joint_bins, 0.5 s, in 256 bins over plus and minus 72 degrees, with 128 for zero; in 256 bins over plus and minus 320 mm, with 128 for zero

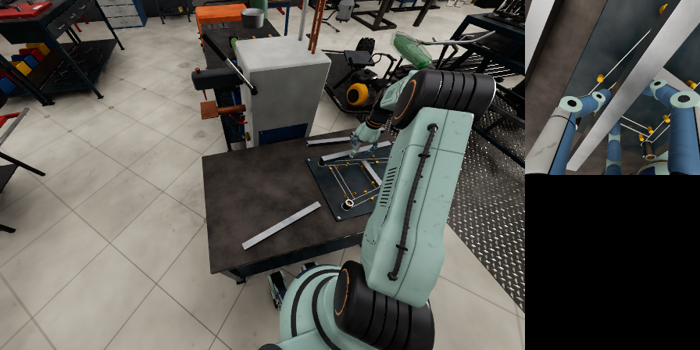R joints 37 45 75 6 54 137, 467 -369 899, 0 0 -100, -100 -4 0, 49, tips 0 -11 148, 36 24 146, -35 24 146. Torso joints 272. Base. Camera 42 192 1510, 54 -14 -83, -25 -97 0

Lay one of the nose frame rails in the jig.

135 140 111 129 133 141 61 128 128 128 128 128 128 128 128 128 128 128 128 128
